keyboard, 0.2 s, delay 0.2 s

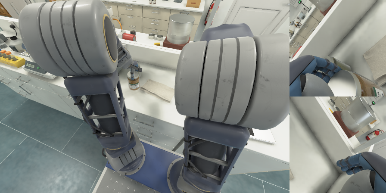R 251 389 472, 0 100 0, 18 0 98, 81, tips 13 -11 103, 18 87 105, 3 89 106, -10 90 102. L -64 468 527, 0 100 -1, -27 -1 -96, 61, tips 14 -5 105, 19 -76 106, 3 -80 105, -11 -78 102. Camera 636, 0 80 60, 100 0 0

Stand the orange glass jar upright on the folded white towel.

L> d41 r1 w5 x15 thumb -1 0 0 index 0 -1 0 ring 2 0 0
